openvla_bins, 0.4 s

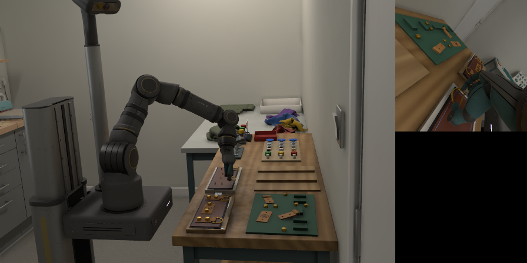R 113 166 1565, 6 98 21, -18 22 -96, 21, tips 14 16 91, 14 61 92, 5 38 53. Base. Camera 546, -6 -97 -22

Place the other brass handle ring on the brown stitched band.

128 129 128 128 128 128 20 128 128 128 128 128 128 128 128 128 128 128 128
